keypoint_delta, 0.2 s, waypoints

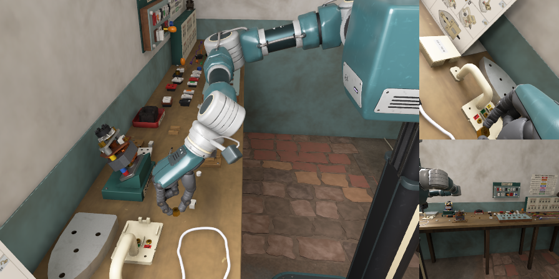R -71 462 498, 0 100 -1, -94 0 -33, 3, tips 15 34 123, 16 60 125, 7 45 62, -10 43 56, -22 41 51. Base. Camera 1375, 0 51 86, 100 0 0

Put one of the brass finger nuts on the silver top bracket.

R511479526495500501506500499t501510497i501490497m500500500r500500500l501500501
